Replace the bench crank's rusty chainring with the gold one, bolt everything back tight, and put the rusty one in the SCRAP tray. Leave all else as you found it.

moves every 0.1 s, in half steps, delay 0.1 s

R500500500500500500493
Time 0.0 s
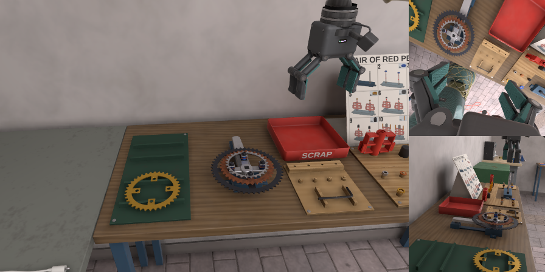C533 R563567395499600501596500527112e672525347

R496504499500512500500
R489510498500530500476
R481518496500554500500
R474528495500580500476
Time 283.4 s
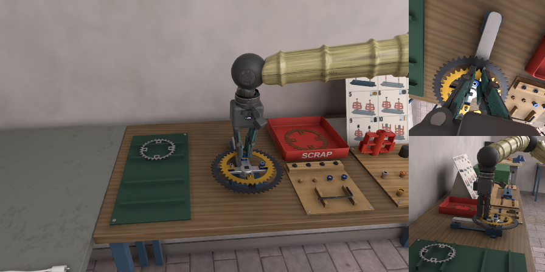C533 R524620415500600501600500509016e638546379

R502496500
R504482499
R510468498
R537472492
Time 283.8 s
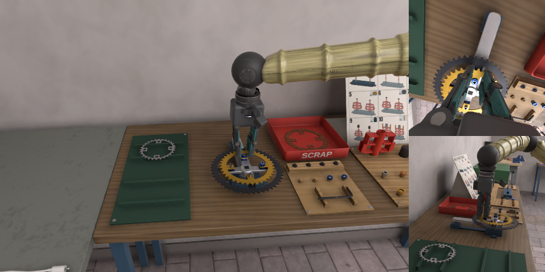C533 R525618415499600501600500509023e639545378

R571488489
R597496485
R609500483
R613498482
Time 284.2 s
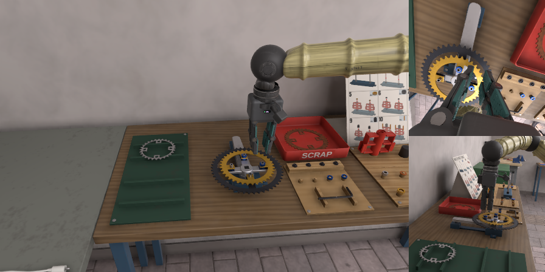C533 R539614413499600501600501508023e652545374

R615500482
R617500481
R615500482
R607502483
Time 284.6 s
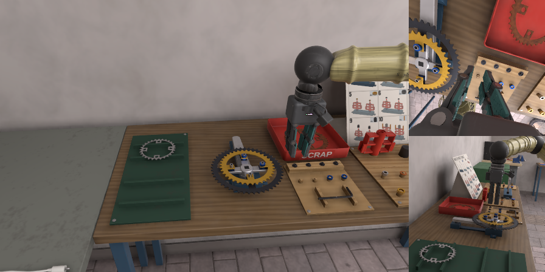C533 R564614409499600501600501509023e676550365

R595508484
R563526489
R533546493
R512558498
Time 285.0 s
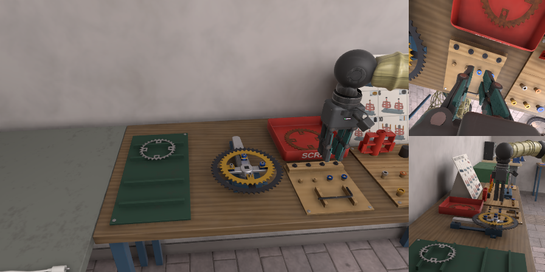C533 R584617406499600501600501508023e694557356

R502552500
R498532500500500500500
hold
hold
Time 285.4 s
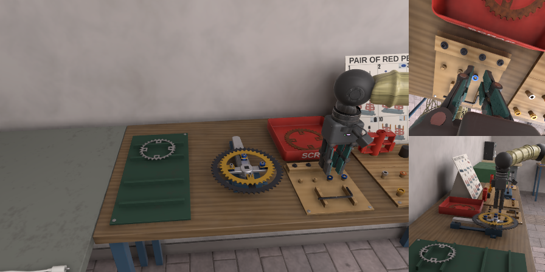C533 R585628406499600501600501508023e695561356

hold
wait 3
R498498498
hold
hold
